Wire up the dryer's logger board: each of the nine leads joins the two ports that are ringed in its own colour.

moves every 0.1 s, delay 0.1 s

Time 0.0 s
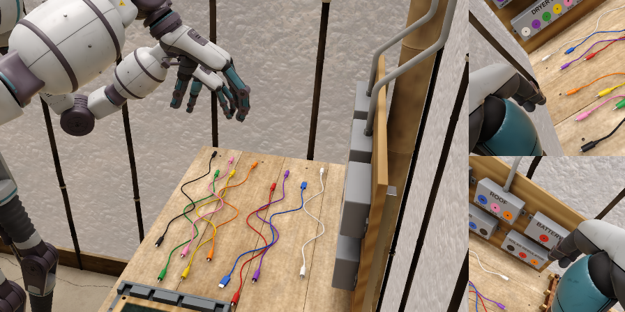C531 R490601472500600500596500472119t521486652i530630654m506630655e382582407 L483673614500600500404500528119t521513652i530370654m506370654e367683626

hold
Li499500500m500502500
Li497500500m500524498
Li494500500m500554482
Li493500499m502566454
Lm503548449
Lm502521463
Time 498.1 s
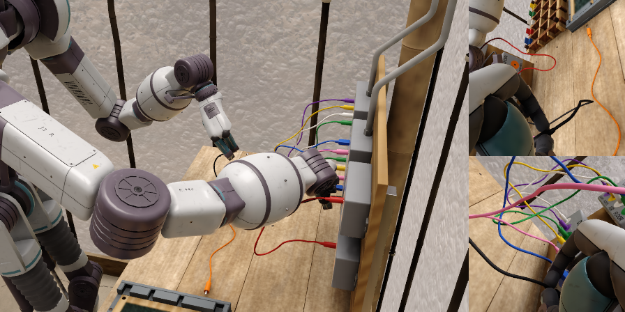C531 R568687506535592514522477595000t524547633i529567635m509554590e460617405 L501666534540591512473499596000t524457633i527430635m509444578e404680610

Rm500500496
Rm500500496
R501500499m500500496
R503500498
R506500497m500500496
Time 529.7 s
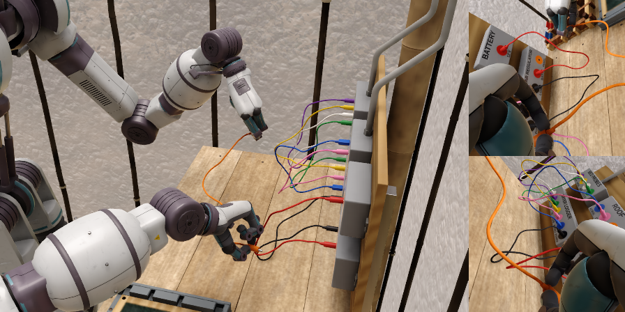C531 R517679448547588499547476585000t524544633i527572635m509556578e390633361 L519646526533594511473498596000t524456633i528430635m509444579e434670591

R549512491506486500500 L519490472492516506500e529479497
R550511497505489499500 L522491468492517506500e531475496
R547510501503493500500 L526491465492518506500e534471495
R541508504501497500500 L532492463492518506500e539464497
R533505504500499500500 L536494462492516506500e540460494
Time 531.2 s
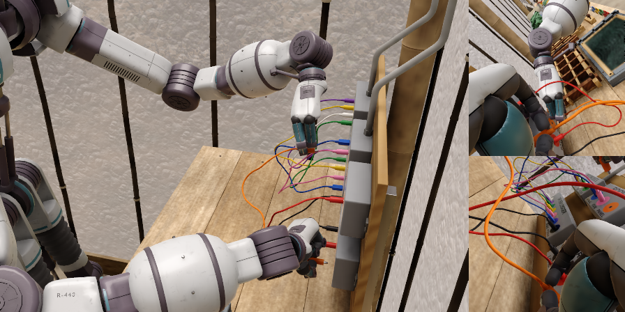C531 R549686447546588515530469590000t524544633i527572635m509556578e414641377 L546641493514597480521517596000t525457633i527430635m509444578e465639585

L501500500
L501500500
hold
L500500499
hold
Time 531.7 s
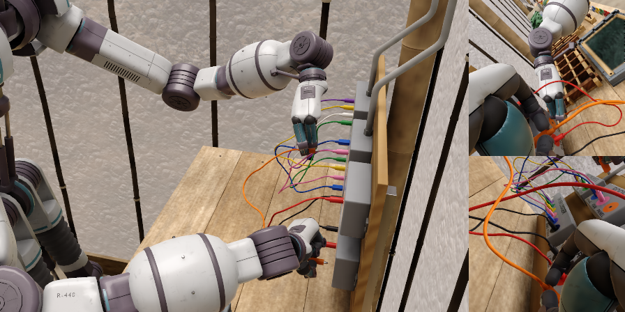C531 R549686447546588515530469590000t524544633i527572635m509556578e414641377 L546641493514597480521517596000t525457633i527430635m509444578e466639585

hold
hold
Le503492510
Le506484520
L501499502t500495498i501506497e507478527
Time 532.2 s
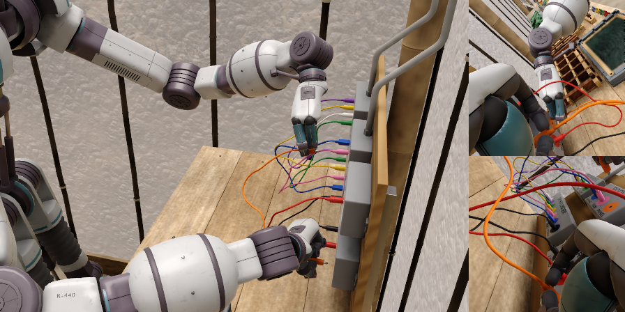C531 R549686446546588515530469590000t524544633i527572635m509556578e414641377 L546641492514597480521517596000t525457633i527430635m509444578e467636589

Lt500493497i501507496m500500501e507477526
Lt501492496i502508495e507476525
Lt501491496i502509494e506478521
Lt501490496i502510494
Lt501491497
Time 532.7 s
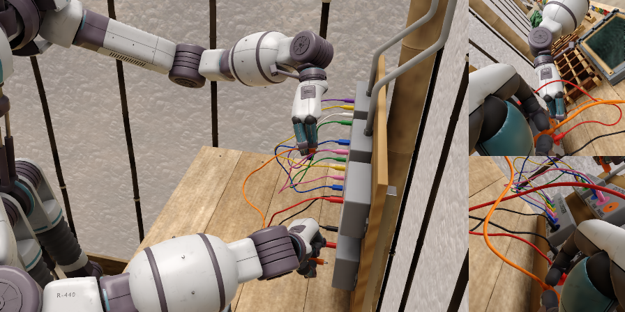C531 R549686447546588515530469590000t524544633i527572635m509556578e414641377 L546641493514597480521516596000t524457633i527430635m509444579e470626599

L500500500t501495499i501506497m500500499
Lt501496499i501505497
hold
hold
L503502499503500499500
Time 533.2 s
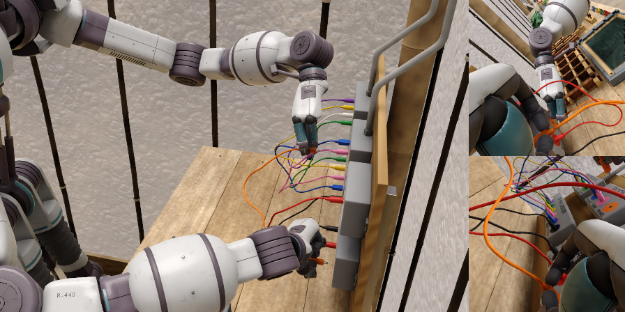C531 R549686447546588515530469590000t524544633i527572635m509556578e414641377 L546641493514597480521517596000t525457633i527430635m509444578e470626599

L507504498507501498500
L513506497512501497500
L518509496516501496500
L524511494517501496500t500494497i501506496m500500501
L527511494515501496500t501493497i502507496
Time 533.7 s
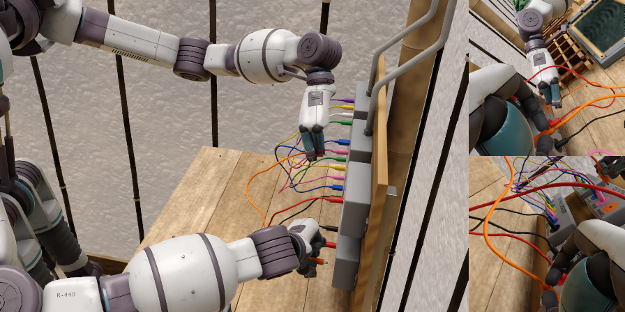C531 R549686447546588515530469590000t524544633i527572635m509556578e414641377 L554644492518598500523496597000t525457633i527430635m509444578e475618591

L523507496510500497500t501492496i502509495
L515504498t501491496i502510494
L507501500t501490496i501511494
Lt501493498i501508496m500500499
Lt501496499i501505497
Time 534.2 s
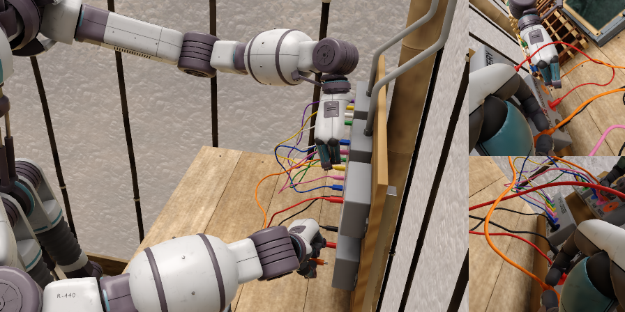C531 R549686447546588515530469590000t524544633i527572635m509556578e414641377 L561647491521597508523487597000t524457633i527430635m509444579e479613584

hold
hold
hold
R502500499500498501500 L502501500500501500500
R505500499500497501500 L503502499
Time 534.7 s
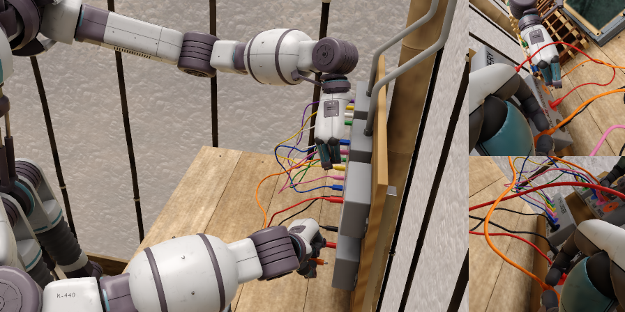C531 R549686446545588516529469591000t524544633i527572635m509556578e415641377 L561647491521597508523487596000t525457633i527430635m509444578e479613584

R508499498500496502500 L505503498499502500500
R509500498501495503500 L506503498
R508499498 L505502499
R505500499 L504500498500501499500
R503499499 L502500499
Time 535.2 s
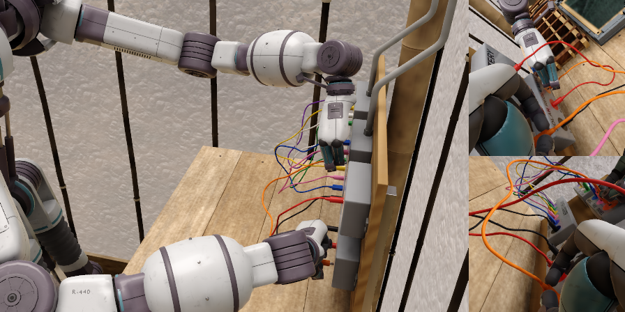C531 R553686446541589519525469592000t524544633i527572635m509556578e420641380 L563648490521597507525488596000t525457633i527430635m509444578e479612581

R502499499 L502499499
R502499499 L502500499
R503500500i501495498
L502501500t500495498i501506497m500500501
Rt500507497i501494497 L502500500t500494497i502507496
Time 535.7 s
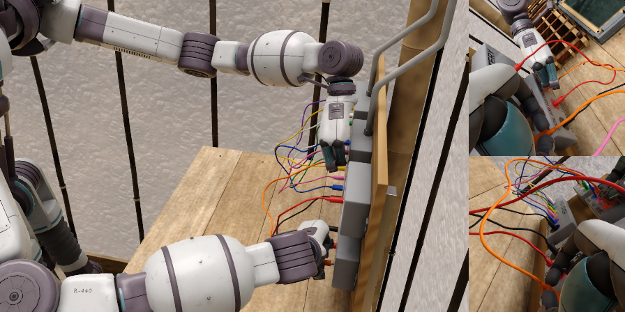C531 R553685446542589519525469592000t525544633i527572635m509556578e421641381 L564648490522597507525488596000t525457633i527430635m509444578e479612581

Rt500508496i501493496 Lt500492496i502508495
Rt500509496i501492496 Lt500491496i502509495
R501501499t500510495i502490495 Lt500490496i501510494
Rt500512494 Lt500489495i501511493
Ri502489494 L501501500500501499500t500490496i501510494
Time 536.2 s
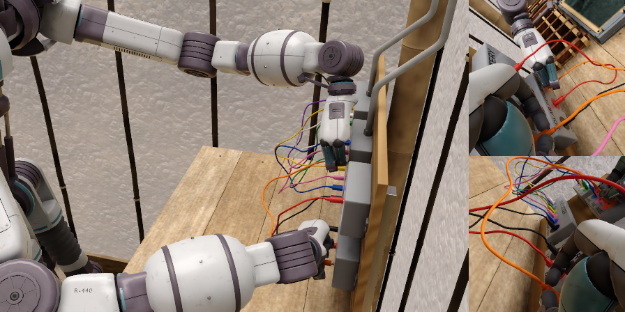C531 R553685445542589519525469592000t525544633i527572635m509556578e420641381 L564648490522597507525488596000t525457633i527430635m509444579e479612581

L501500500499503496500t500491496e499500507
Rt501512494 L502499499498504493500i502509495
L502498499t500492497
L501498499
Li501508495
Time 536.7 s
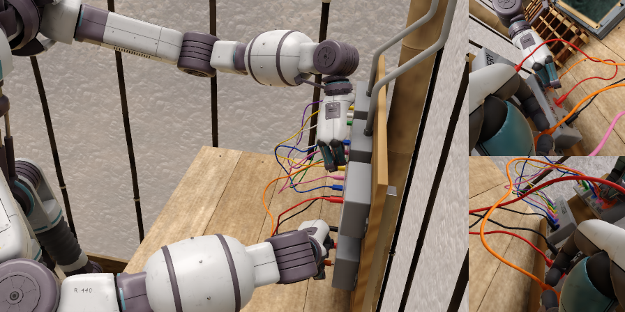C531 R553685445542589519525469592000t525544633i527572635m509556578e420641381 L564647490529596504528488595000t525457633i528430635m509444579e479613583

hold
Lt499493497
hold
Rt501513493 Lt500492496
R501500500499499499500t502520488i504482489m500500501 L501500499500500499500t500485492i503515491m500501501
R501500500499498498500t503524485i505478486 Lt502477487i505521485
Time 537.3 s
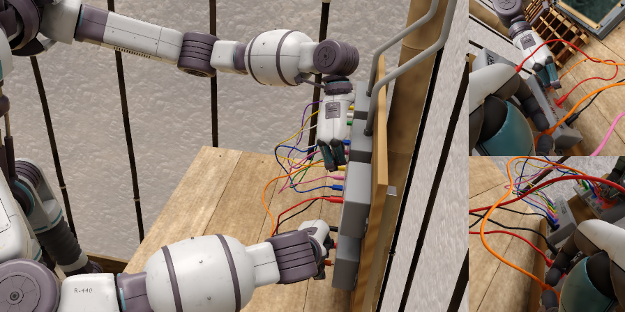C531 R553685445542589519525469592000t525544633i527572635m509556578e420641381 L564647489529596504528488595000t525457633i527430635m509444579e479613584

R502499500499498497500t503525485 L501500499500500499500i505522485
R504499499 L502499499t502475486i504522485m500500499
R505499498i505478486 L503499499
R506499498m500500499 L505499499m500499499
R507500497 Li505523484
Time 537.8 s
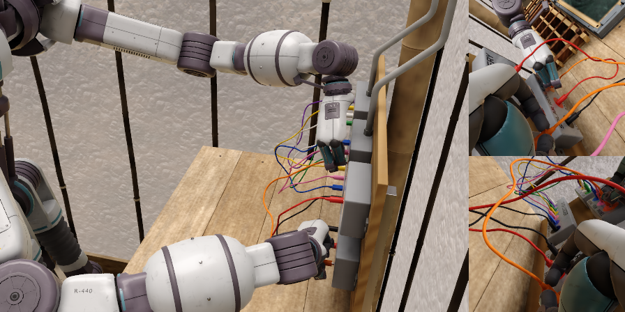C531 R554685445544588519522469593000t525544634i527571635m509556579e421642381 L564647489530595504528487595000t526456634i527431635m509445579e479613583

R507500497 L505499499
R506500497
hold
L504500499
hold
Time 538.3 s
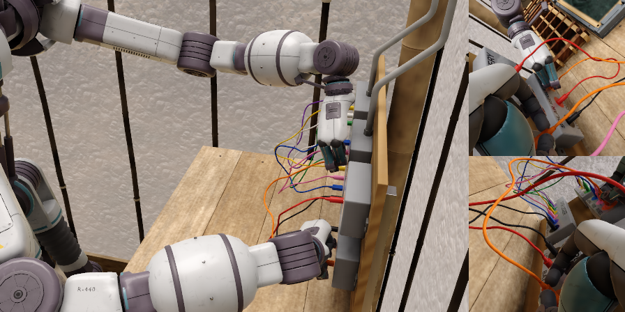C531 R555685445544588519522469593000t526544634i527571635m509555578e422642382 L565647489530595504528487595000t526456634i528431635m509444579e479613583

hold
hold
L503499499500503500500
L502498500500506501500
L503498499
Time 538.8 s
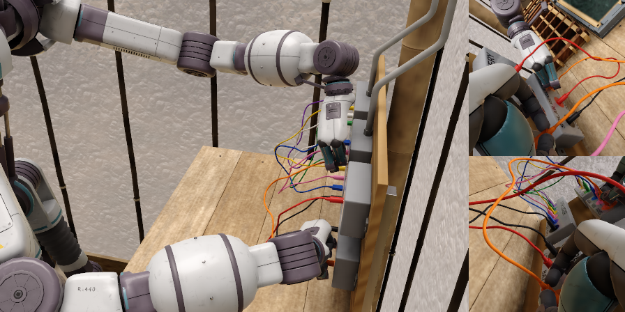C531 R555685445544588519522469593000t526544634i527571635m509555578e422642382 L565647489530595503530488595000t526456634i528431635m509444579e479612582

L504498498
L505498497
L506498498
L506499499
Rt501525483 L506500500
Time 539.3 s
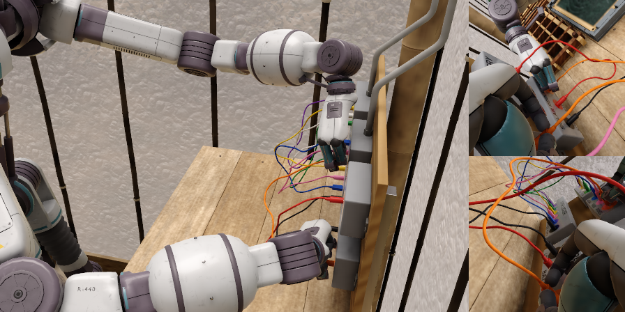C531 R555685445544588519522469593000t526544634i527571635m509555578e422642382 L565647489529596502533488594000t527456634i528431635m509444579e479612581

L507500499t499476486
L507500498
Lt501475485i505523485
hold
hold
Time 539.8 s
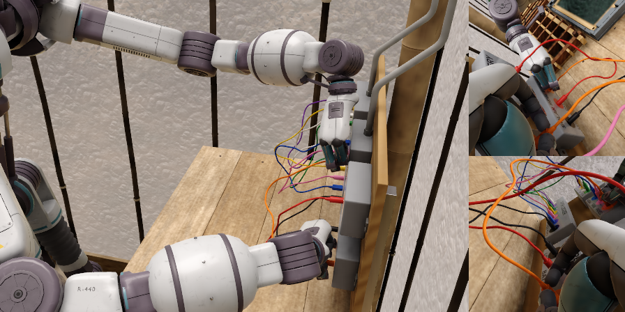C531 R555685445544588519522469593000t526544634i527571635m509555578e422642382 L566647489529596502533488594000t527456634i527431635m509444579e479611581

hold
R502500499t499514493i502488494 L503500499t500487493i502512493
R500500499t500499500i500499500 L501500500t499500500i500501500
R500500500i500501500 L500500500t500501500i500499500
Rt500499500 Lt500501500
R497502500t500499500i500502500 L498502501501500500500t500501500i500499500
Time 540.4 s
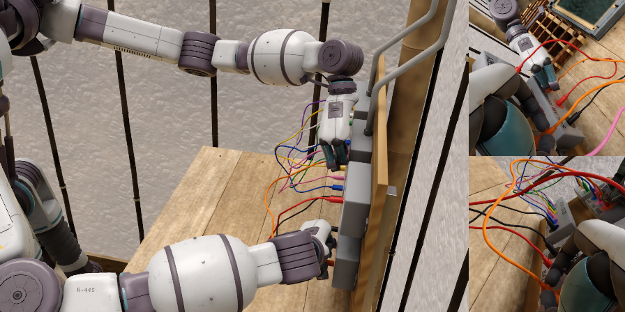C531 R555685445544588519522469593000t526543634i527572635m509555578e421642382 L566647489529596502533488594001t527458634i527430636m509444579e479611581

R494503501t500499500 L495503502t500501500i500499500
R491504502t500495500i499504500 L491504503502500499500t500505500i499495500m500500501
R491502502t500496500i499504500 L490503504503500499500t499505499i499493499m500501506
R494500502m500499502 L493500503t498504499m500500507
Rt499500499i500501500m500499507 Lt498502499i500498500m500500507
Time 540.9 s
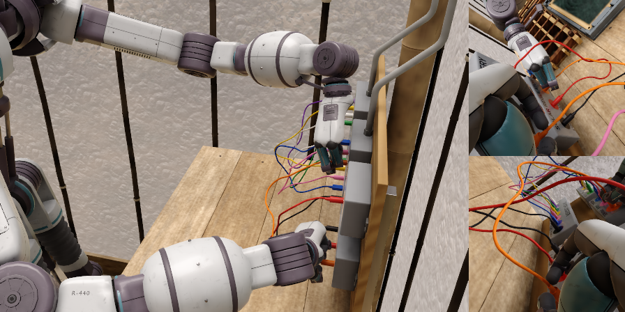C531 R551686446544588518522470593007t526539634i526577635m509555578e418642380 L563648490530595506533484593008t526462634i526423635m509445582e478613584

Rm500498509 Lt498499500m500500507
R500500500m500499509 Lt499497500m500501506
Rt499501500m499500507 Li500501500m500501505
Rm499501505
hold
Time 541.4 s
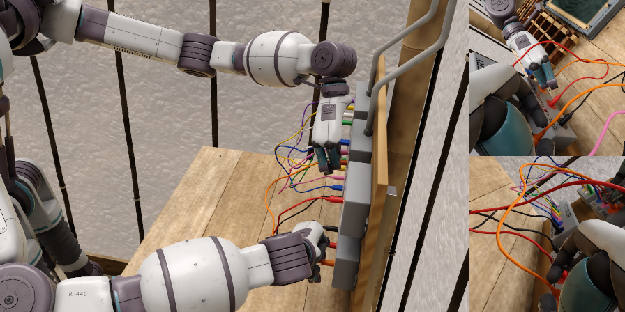C531 R551687446544588519522469593006t525539633i526577635m509554590e418642380 L562648491530595506533484593006t524461633i526423635m509446592e478613584

R501498500 L500498500
R501498500m500500501
hold
hold
Rt500501500i500499500 Li500502500
Rt500505500i501495500 Lt500496500i500505500
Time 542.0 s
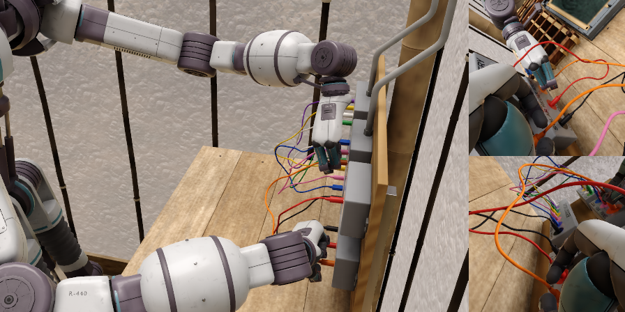C531 R551686446544588519522469593006t524540633i526577635m508554593e418642380 L562648491530595506533484593005t524461633i526423635m509446592e478613584

hold
Ri501495500 Lt500496500i501505500
Rt500503500i500495500 Lt500497500i501505500
Rt500503500 Lt500497500i501505500
Rt500503500i500495500 Lt500497500i500505500
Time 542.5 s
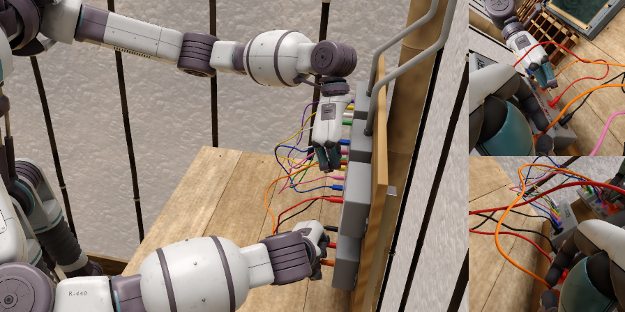C531 R551686446544588519522469593000t524545633i527570635m508554593e418642380 L562648491530595506533484593000t524456633i528430636m509446592e478613584

Rt500504500i500501500 Lt500501500i500501500
Rt500503498i501496498 Lt501495497i501506497m500500499
Rt501510495i502490495m500500497 Lt501488494i502511493m500500496
Rt502515491i503484491m500499496 Lt502484492i503515491
Rt502516491i503484491m500500496 Lm500500496
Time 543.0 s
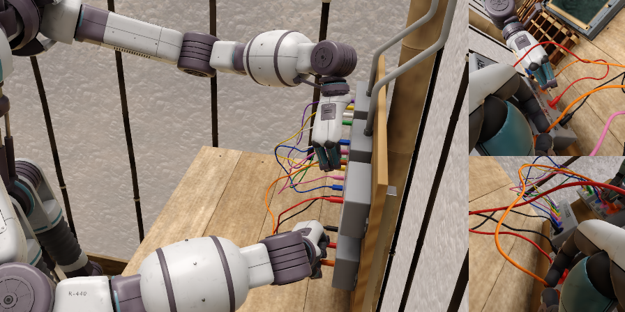C531 R551686446544588519522469593000t525548633i528568635m508554591e418642380 L562648491530595506533484593000t524454633i528433635m509446590e478613584

Ri503484491m500500496 Lt502485492i503514491m500500496
Rm501500496 Lt502484492i503515491m500500496
Rm501500496 Lm500500496
Rm500500496 Lm500500496
R501500500t502516491m500500496 Lm500500496
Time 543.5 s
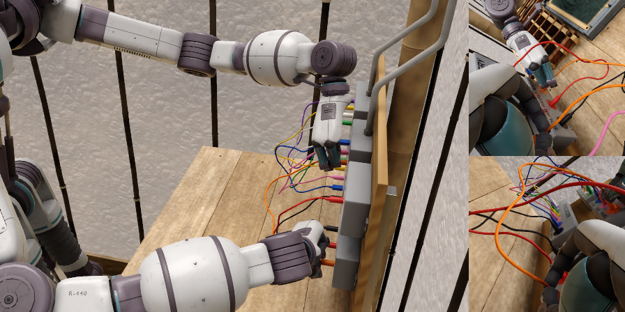C531 R551686446544588519522469593000t525548633i528567635m509554585e418642380 L562648491530595506533484593000t524453633i528434635m509445584e478613584

R504500499 L504501499m500500496
R507501497m500501497 L508503498m500499497
R510501496 L510503498
R513502495 L513504498
R514502495m500501498 L515504497
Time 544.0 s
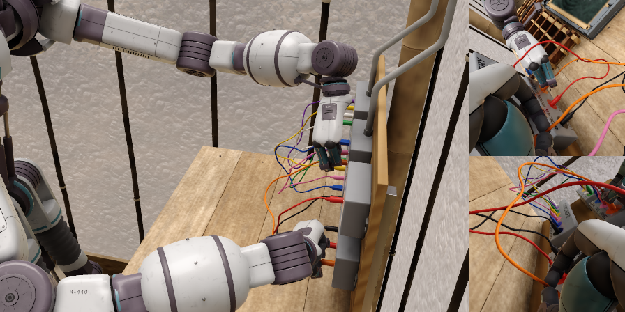C531 R552686446544588519522469593000t525548633i528567635m509555580e420643381 L563648491530595505533484593000t525453633i528434635m509444579e479612582

R515502494 L515504497
R515503493 L514506496
R514505492 L514508497
R515505494 L514509498
R515505495501500501500 L515508500
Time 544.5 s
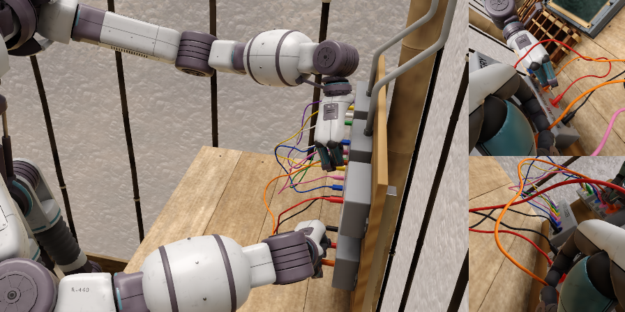C531 R552686446545588519521469593000t527548632i528567634m509556578e420643382 L564648490531595505533484593000t528453632i528434635m509444579e479612581

hold
R515504493 L515507498
hold
hold
R508501497t499514493i502487493m500500501 L507503499t498486494i502513493m500500501
